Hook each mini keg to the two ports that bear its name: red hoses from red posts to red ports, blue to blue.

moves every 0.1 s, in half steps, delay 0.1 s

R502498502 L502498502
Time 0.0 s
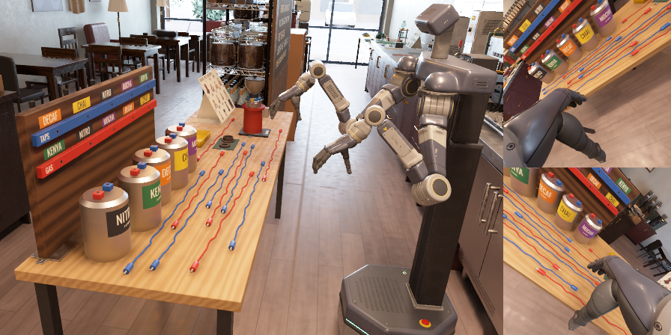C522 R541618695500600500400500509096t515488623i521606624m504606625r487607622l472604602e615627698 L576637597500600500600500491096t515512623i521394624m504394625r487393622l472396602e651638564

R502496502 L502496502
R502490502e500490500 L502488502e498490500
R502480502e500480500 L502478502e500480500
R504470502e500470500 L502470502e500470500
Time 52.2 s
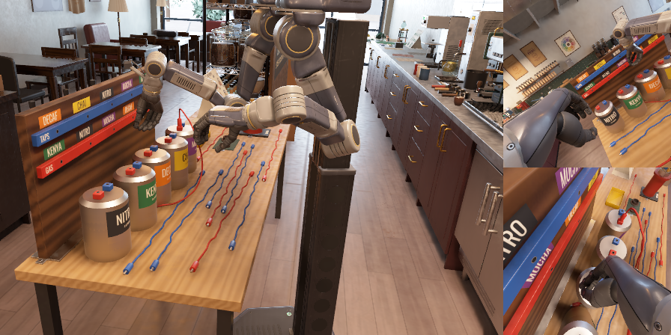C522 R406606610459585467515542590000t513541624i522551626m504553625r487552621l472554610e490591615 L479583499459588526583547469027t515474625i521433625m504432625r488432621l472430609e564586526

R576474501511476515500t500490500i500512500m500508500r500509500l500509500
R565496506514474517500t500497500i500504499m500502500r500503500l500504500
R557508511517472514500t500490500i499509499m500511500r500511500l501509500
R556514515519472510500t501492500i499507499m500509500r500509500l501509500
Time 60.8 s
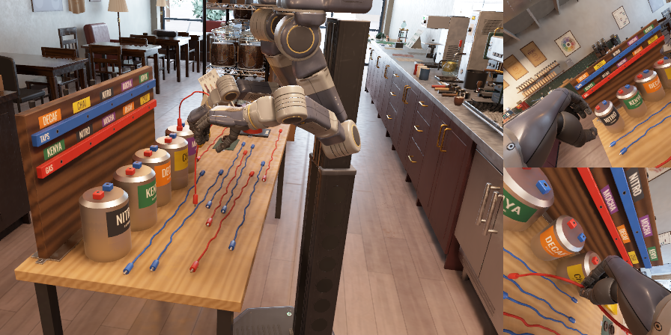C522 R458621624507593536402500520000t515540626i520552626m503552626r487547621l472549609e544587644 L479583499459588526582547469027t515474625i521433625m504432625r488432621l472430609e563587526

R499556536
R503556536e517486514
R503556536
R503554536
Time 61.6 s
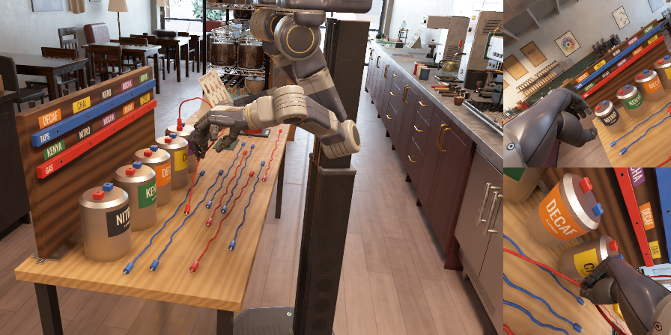C522 R456647641506593536401500516000t515540626i520552626m503552626r487547621l472549609e551583647 L479583499459588525582547469027t515474625i521433625m504432625r488432621l472430609e564587526

R505554536
R505554536
R505554536
R505554534
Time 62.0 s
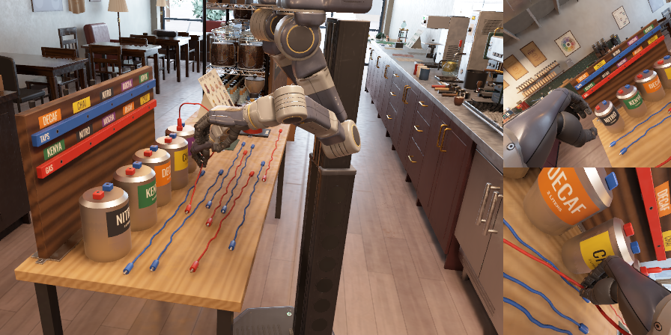C522 R457659649506593536401500516000t515540626i520552626m503552626r487547621l472549609e551583646 L479583499459588525582547469027t515474625i521433625m504432625r488432621l472430609e564587526

R507552532e490506499
R504540524
R503524514
R503510506
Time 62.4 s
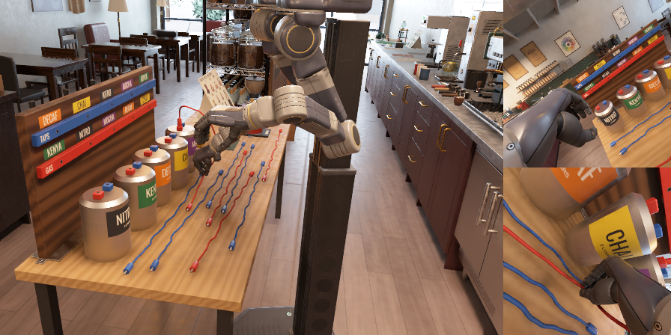C522 R458670655506593536401500516000t515540626i520552626m503552626r487547621l472549609e549584645 L479583499459588525582547469027t515474625i521433625m504432625r488432621l472430609e564587526

R502502502
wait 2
R500500500
Rt502516494i501493497m501499498r500505501l499505501
Rt501499498i501505500m501508499r499515501l499512501
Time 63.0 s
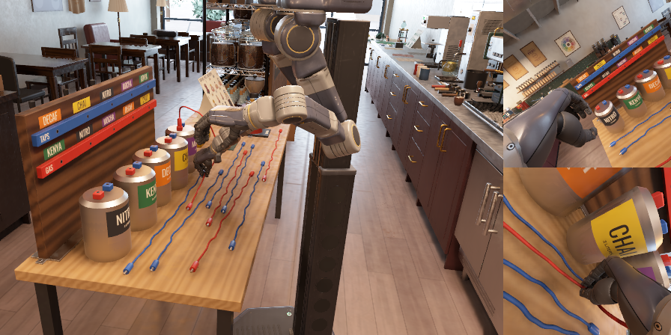C522 R458672656506593536401500516000t515540626i520552626m503552626r487547621l472549609e549585645 L479583499459588525582547469027t515474625i521433625m504432625r488432621l472430609e564587526

Rt500488499i501515500m501514499r500517501l500518500
Rt499484499i500518500m500514499r501511499l501516499
Ri500511499m500509500r501509499l502507499
Rt500495500i500503499m500503500l501504500
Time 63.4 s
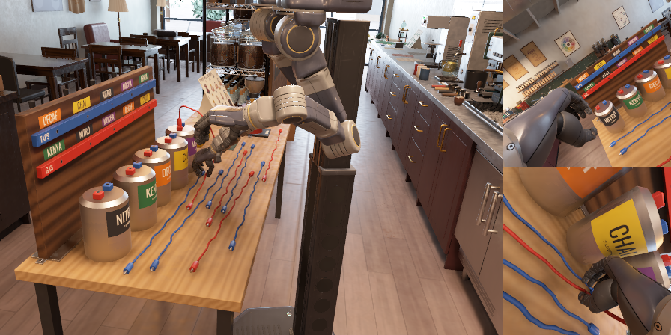C522 R458672656506593536401500516023t515529624i521567626m504566625r488563622l472568609e549585645 L479583499459588525582547469027t515474625i521433625m504432625r488432621l472430609e564587526

hold
R500492498t500503500i500497500m500497500r500498500l500499500
R499460486498498500500t500506499i500499500m500499500
R497430468496498500500t500502500i500498500m500498500r500498500
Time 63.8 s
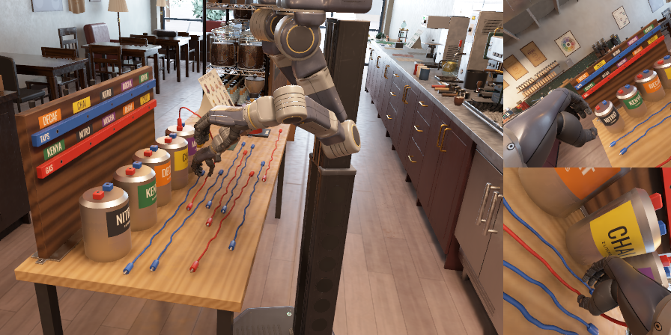C522 R458670656506593536401500516024t515527624i521566625m504566625r488567621l473569609e549585645 L479583499459588525582547469027t515474625i521433625m504432625r488432621l472430609e564587526

R493432446490500503500t501504500i500498500
R491450426484502505500t501510497i500494498m500497499
R488468415478502506500t500501500i500499500m500499500
R488482411475502508500t499496501e492504501
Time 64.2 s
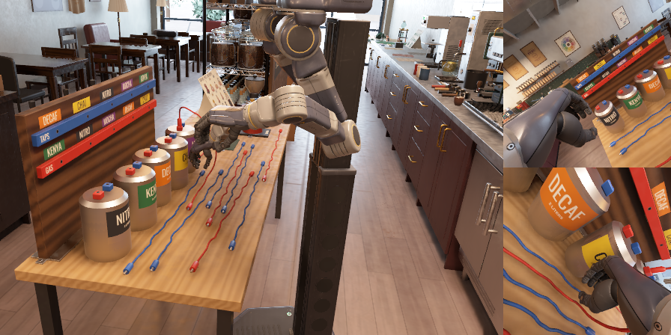C522 R456657642503596527401498516013t516535622i521562624m504564625r488565621l473568609e552582647 L479583499459588525582547469027t515474625i521433625m504432625r488432621l472430609e564587526

R488488409473500509500t499493502
R488490409473500509500
R490490409473502509500
R490492411473502509500
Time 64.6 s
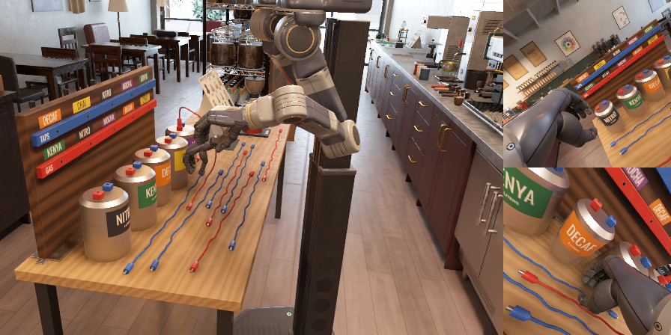C522 R454654623497600509401496517020t515529624i521564625m504565625r488565621l473568609e550583646 L479583499459588525582547469027t515474625i521433625m504432625r488432621l472430609e564587526

R490508415475500508500
R491528423476500506500
R493550448484500503500
R496562476492500503500
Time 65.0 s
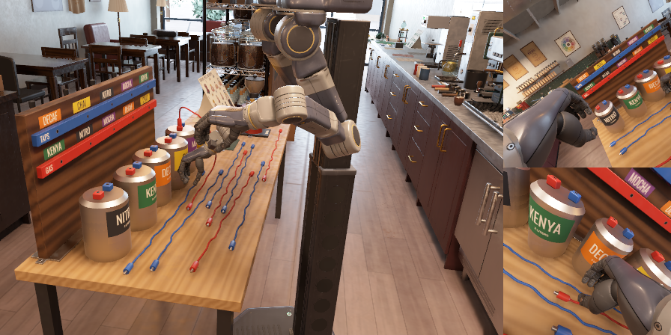C522 R451658602491599488402493519021t515529624i521564625m504565625r488565621l473568609e547586642 L479583499459588525582547469027t515474625i521433625m504432625r488432621l472430609e564587526

R501552494
R502534500
R502516502
R502504502
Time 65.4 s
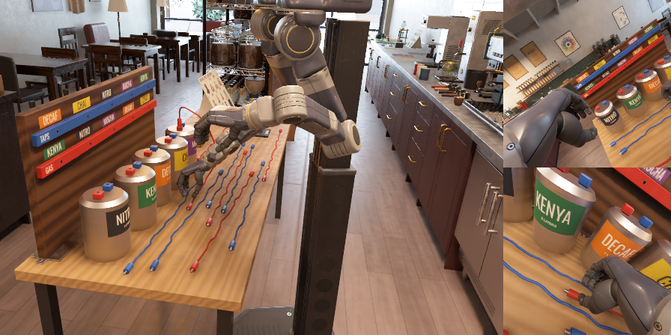C522 R450668600490599486402493519021t515529624i521564625m504565625r488565621l473568609e544589639 L479583499459588525582547469027t515474625i521433625m504432625r488432621l472430609e564587526

hold
hold
R500526502494494501500t501503499i500499500r500499500l500499500
R500550502490488501500t501508498i500497499m500499499
R500542502492490501500t500503500i500499500m500499500
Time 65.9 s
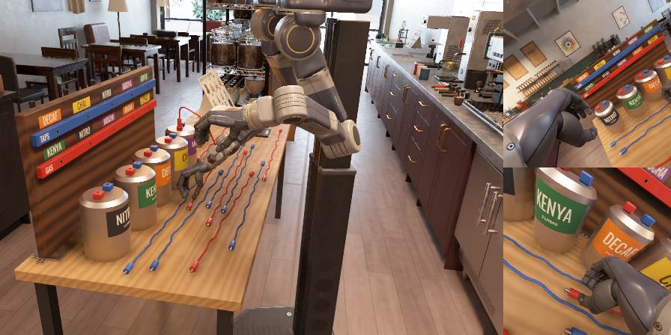C522 R450669600490598486402493518021t515529624i521564625m504565625r488565621l473568609e543589638 L479583499459588526582547469027t515474625i521433625m504432625r488432621l472430609e564587526

R498522500t500505499i500498500m500499500
R498512500t500505499i500498500m500499500r500495500l500495500
R498512502t500495501i500501500m500500501r500499500l500499500
R496514502t499492502r500501500
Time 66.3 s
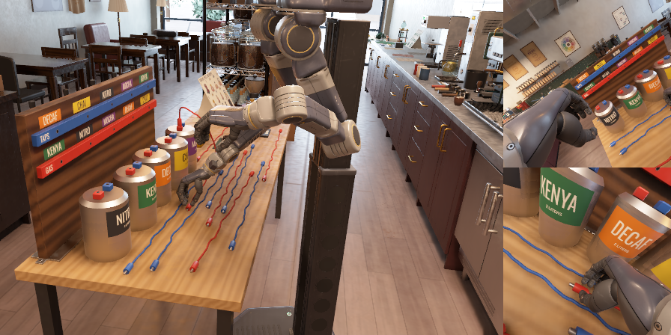C522 R450676600491598480401493513013t516535623i521562625m504564625r488564621l473567609e542590637 L479583499459588525582547469027t515474625i521433625m504432625r488432621l472430609e564586526

R496518502i500498500m500497500r500496500l500496500
R494512503m500494500r500495500
Rl500495500
Rt500501500i500497500m500495500r500495500l500495500
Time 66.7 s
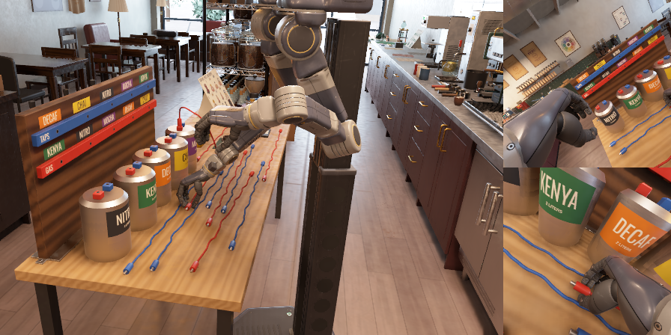C522 R450678600491598480401493513018t515528624i521560625m504561625r488559622l473561609e541590636 L479583499459588526582547469027t515474625i521433625m504432625r488432621l472430609e564586526

Ri500497501m500495500r500495500l500495500
Ri500497501m500495500r500495500l500495500
Ri500495500m500500499r500496500l500496500
Ri500493500m500501500
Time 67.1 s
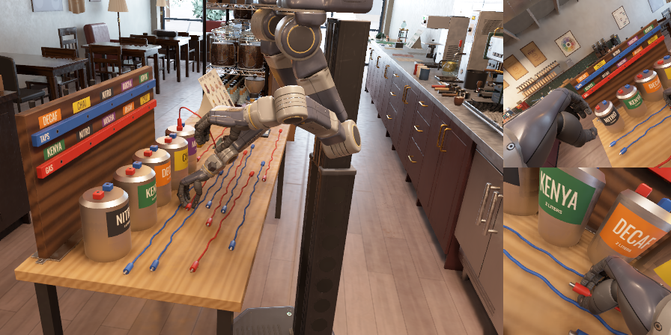C522 R449678600490598481401493513016t514526625i521558626m504557626r488554622l472555609e540590636 L479583499459588526582547469027t515474625i521433625m504432625r488432621l472430609e564587526

Rt501510498i500496498m500497499r500498500l500498500
Rt502521494i499490495m500493498r500498500l500498500
Rt504532489i498484492m501490496r500497500
Rt504533487i498483492
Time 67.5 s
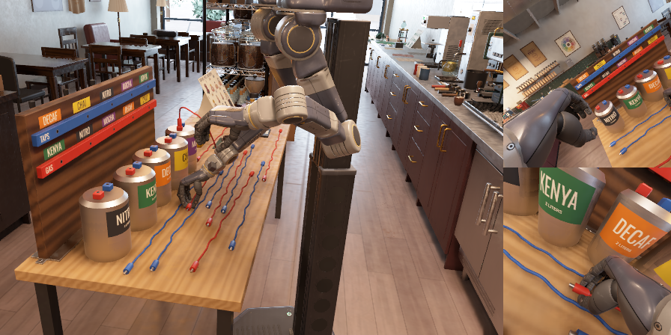C522 R449678600490598480401493513014t514527625i521556626m504556625r488552622l472553609e540590636 L479583499459588526582547469027t515474625i521433625m504432625r488432621l472430609e564587526

Ri499483493
Ri500482493m500490496l500499500
hold
hold
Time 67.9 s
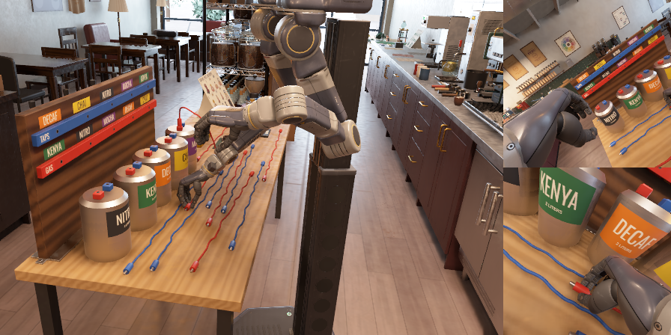C522 R449678600490598481401492513011t516530624i520557626m504556625r487550622l472551609e540590636 L479583499459588526582547469027t515474625i521433625m504432625r488432621l472430609e564587526

Rt503532488i500480492m501489496r500497500l500499500
hold
R500500500500500500500
Rt502533487i504479492m501489495l501499500
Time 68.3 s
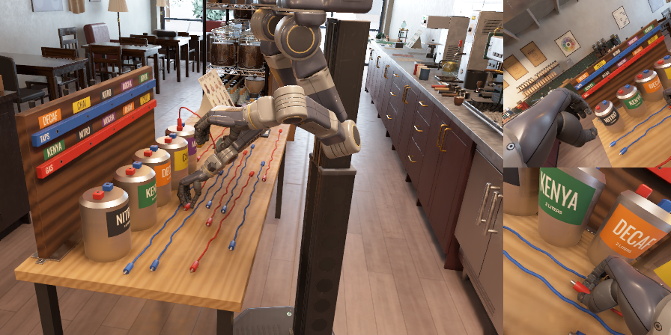C522 R449678600490598481401492513011t517530625i516557626m504555626r487548622l472550609e540590636 L479583499459588526582547469027t515474625i521433625m504432625r488432621l472430609e564587526

hold
hold
R500500500
hold
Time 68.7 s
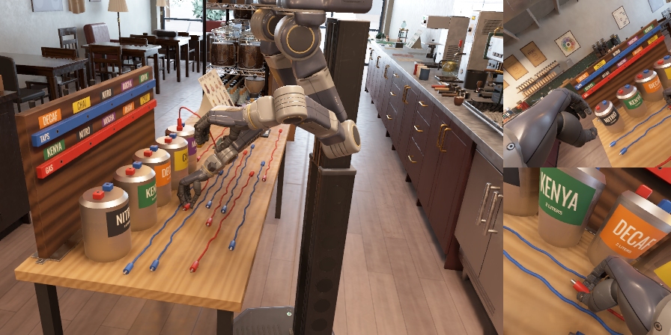C522 R449678600490598481401492513010t518531625i516558626m503555626r487547622l473549609e540590636 L479583499459588526582547469027t515474625i521433625m504432625r488432621l472430609e564587526

hold
hold
Ri503477491m501488495
Rt500529489i504480493m501491496r500502500l499502500
Rt499516495i502491496m501499498r500509500l498508501
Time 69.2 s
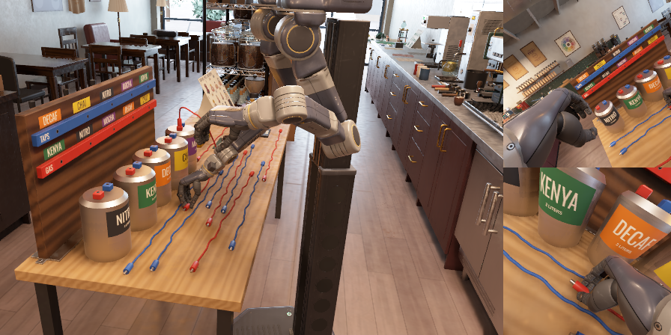C522 R449678600490598481401492513010t518531625i522557627m503554626r487548622l473549609e540590636 L479583499459588525582547469027t515474625i521433625m504432625r488432621l472430609e564587526

Rt497503499i498506499m500509500r500510499l499515501
Rt498499499i498509499m500511500r501510499l500515500
Rt498497499i499507498m500509499r501510499l501511499
Ri499504498r500507500l501505499
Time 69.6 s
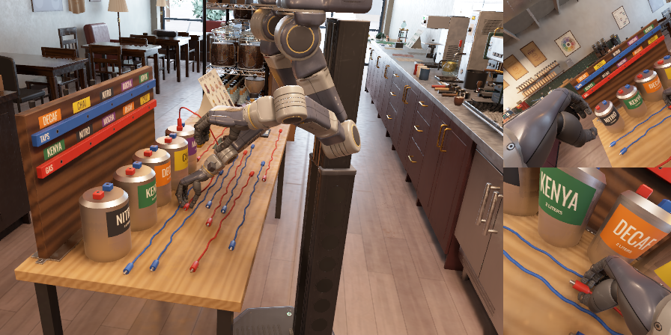C522 R449678600490598481401492513018t516531624i522564626m504563626r488560622l472564610e540590636 L479583499459588526582547469027t515474625i521433625m504432625r488432621l472430609e564587526

Ri499501500m500501500
Rt500500501
R506502501i500499501
R514506503m500499500r500499500l500499500
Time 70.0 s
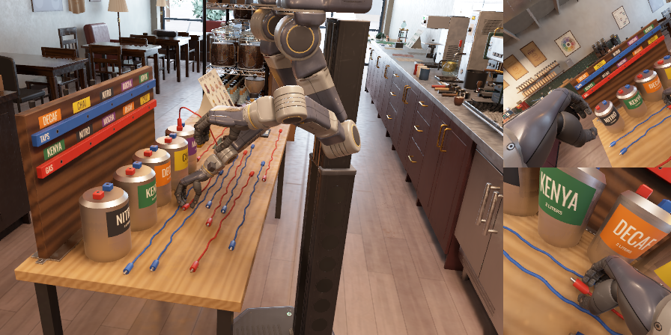C522 R449678600490598481401492513023t515528624i521566625m504566626r487565622l473567609e540590636 L479583499459588526582547469027t515474625i521433625m504432625r488432621l472430609e564587526

R514506503500502498500t500505500i500494500m500494500r500495500l500495500
Rt500504500
Rt500504500i500494500r500495500l500495500
Rt500499500i500499499m500494500r500495500l500495500
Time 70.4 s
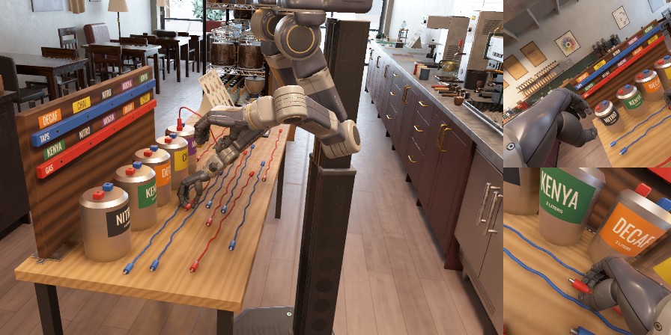C522 R450678600490598481401493513016t515532625i521563626m504562626r487561622l472564609e541590636 L479583499459588526582547469027t515474625i521433625m504432625r488432621l472430609e564587526

Rr500495500l500495500
Rm500494500r500495500l500495500
Rm500494500r500495500l500495500
Rm500494500r500495500l500495500
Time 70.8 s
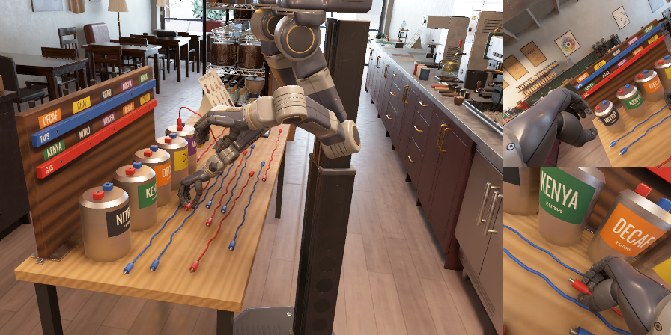C522 R450678600490598481401493513014t515530625i521562625m504557626r487555622l472557609e541590636 L479583499459588526582547469027t515474625i521433625m504432625r488432621l472430609e564587526

Rt500510498i500497499m500499499r500501500l501500500
Rt502522493i500491497m501497497r500502500l500502500
Rt503531488i499485495m501492496r500501500l500501500
Rt503530487i499484495m501491496
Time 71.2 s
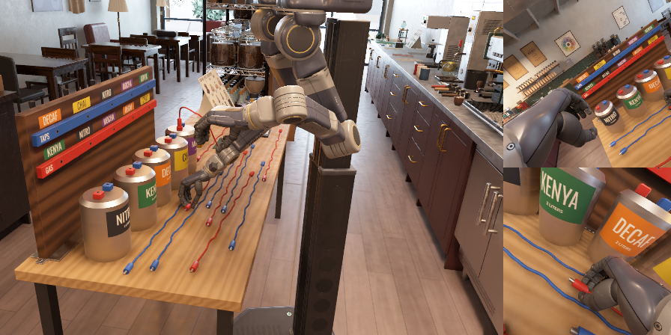C522 R450678600490598481401493513011t516534624i521562625m504557625r487554622l472556609e541590636 L479583499459588526582547469027t515474625i521433625m504432625r488432621l472430609e564587526

hold
Ri500483494m501490496
Rr500498500
Rm500489496l500499500
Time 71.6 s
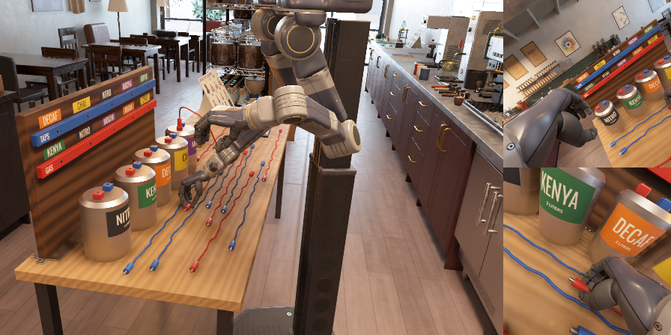C522 R450678600490598481401493513010t516536624i521562626m504557626r487554622l472555609e542590636 L479583499459588526582547469027t515474625i521433625m504432625r488432621l472430609e564587526

R500500500500500500500
hold
hold
hold
Rt503529487i498482493
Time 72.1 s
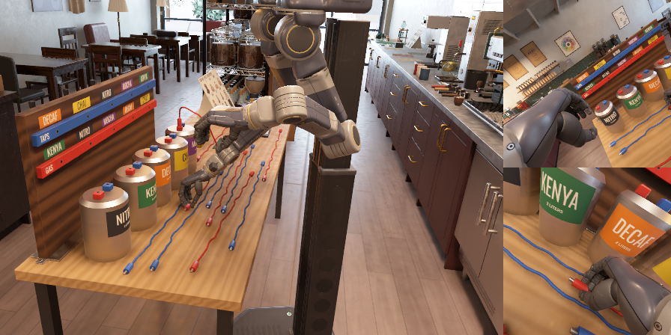C522 R450678600490598481401493513009t516535624i522562626m503556626r487554622l472554609e542590636 L479583499459588526582547469027t515474625i521433625m504432625r488432621l472430609e564587526

R500500500
hold
hold
hold
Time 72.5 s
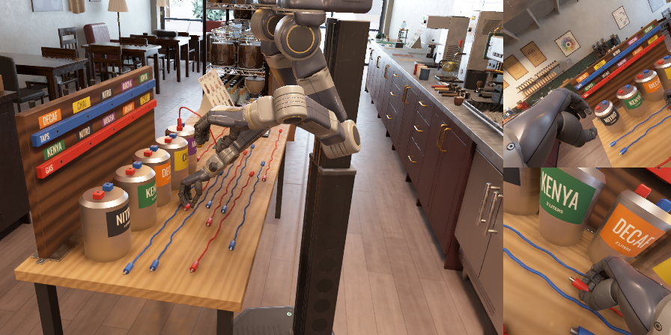C522 R450678600490598481401493513009t516536624i520562626m503556626r487553622l472554609e542590636 L479583499459588526582547469027t515474625i521433625m504432625r488432621l472430609e564587526

Rt502528488i500482494
Rt501518493i500488496m501496497r500503500l500504500
Rt500503499i500497499m501504499r500509499l500508500
Rt499494500i500502499m500508499r501509499l500511500
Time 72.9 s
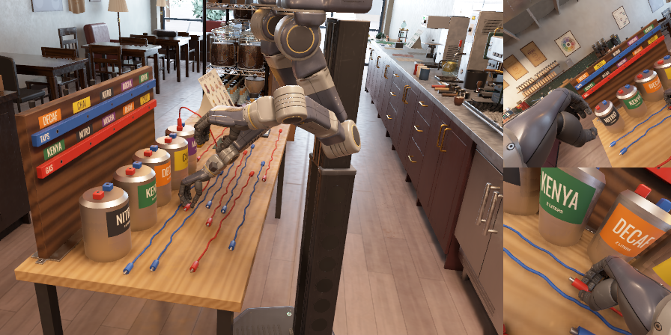C522 R450678600490598481401493513009t516535624i521562626m503557626r487554622l472555609e542590636 L479583499459588526582547469027t515474625i521433625m504432625r488432621l472430609e564587526

Rt499493500m501507499r500509499l500509500
Rt499493501i500501500m501505500r500505500l500506500
Rt500497500
hold
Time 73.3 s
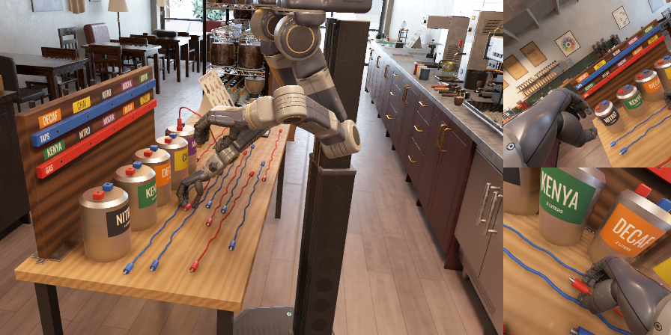C522 R450678600490598481401493513022t515528624i521565625m504565625r487565621l472567609e541590636 L479583499459588526582547469027t515474625i521433625m504432625r488432621l472430609e564587526

Rt500501500
hold
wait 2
R500494496506514497500
R499488492512526495500
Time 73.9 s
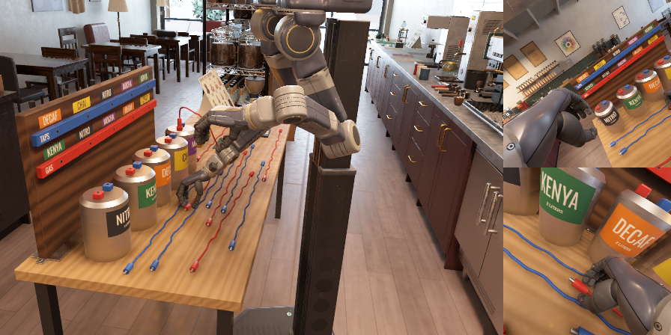C522 R450678600490598481401493513022t515529624i521565626m504565625r487565621l472567609e541590636 L479583499459588526582547469027t515474625i521433625m504432625r488432621l472430609e564587526

R497498494508518497500
R500514498
R500518500
R500514502
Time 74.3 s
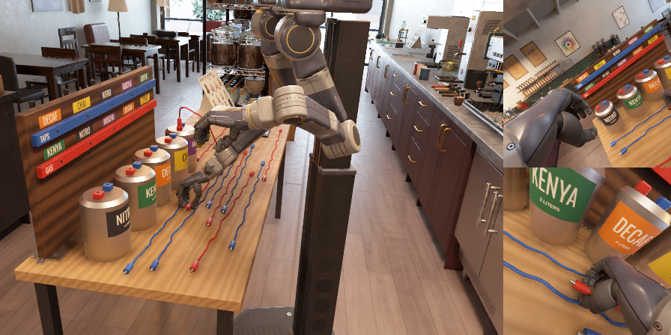C522 R450678598490599487403494525022t514528624i521565626m504565625r487565621l472567609e540591633 L479583499459588526582547469027t515474625i521433625m504432625r488432621l472430609e564587526

R502516504t501505500i500494500m500495500r500495500l500494500
R502516504
Ri500494500m500495500r500495500l500494500
Rt501500500i500498499m500495500r500495500l501494500
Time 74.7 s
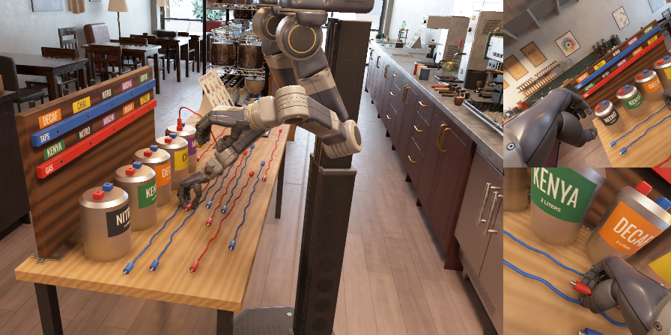C522 R450678598490599487403494525016t514530624i521561626m504561625r487561621l472562609e539591633 L480583499459588526582548469027t515474625i521433625m504432625r488432621l472430609e564586526

Rm500495500r500495500l501494500
Rt502506499i500495499m500499500r500494500
Rt503518495i500490497m500497498
Rt504529490i499485495m500495497
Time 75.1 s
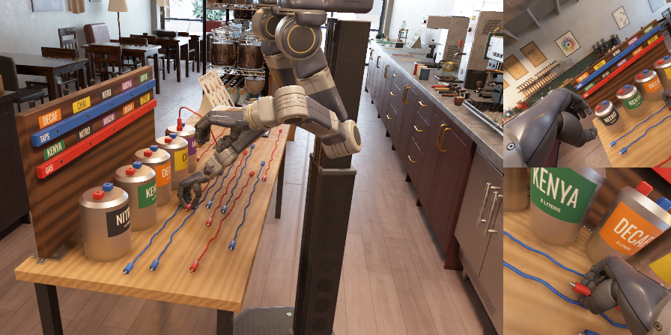C522 R449678598490599487403494525015t513529624i521558625m504559625r487555622l473556609e539591633 L480583499459588526582548469027t515474625i521433625m504432625r488432621l472430609e564586526

Rt505531488i499484494m500494497
hold
Rt505530488i499483493m500494497l500499500
Rm500493497r500498500
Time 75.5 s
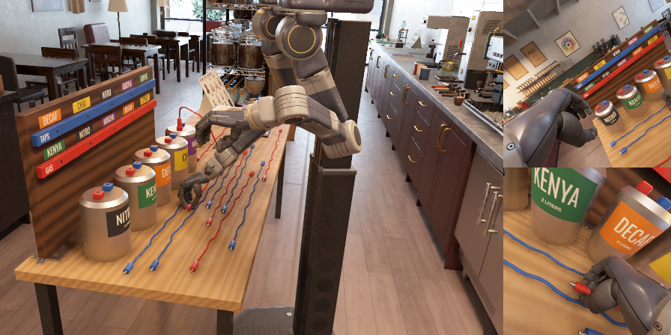C522 R450678598491599487403494525012t514532624i521558626m504558625r487554622l473555609e539591633 L480583499459588526582548469027t515474625i521433625m504432625r488432621l472430609e564587526

Ri499482493l500499500
R501506506
R501488506
R509466511
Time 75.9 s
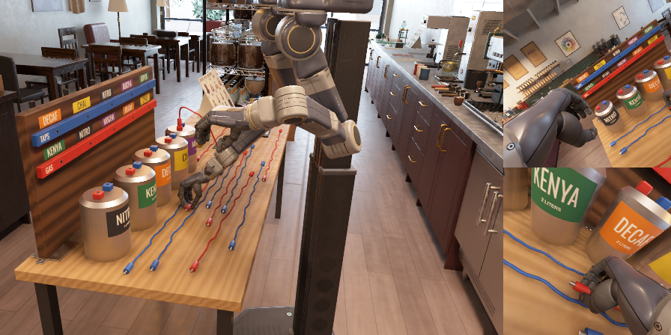C522 R450678598491599487403494525011t514532624i521558626m504558625r487554622l473554609e539591633 L479583499459588526582547469027t515474625i521433625m504432625r488432621l472430609e564587526

R530442517t504527490i498483493m501493497r501497499l500499500
R540432522492504501500t503522493i499485495m501494498
R532426521484510497500t503524492
R517428514477516494500t504527490i499482493m500492497r500497499l500499500
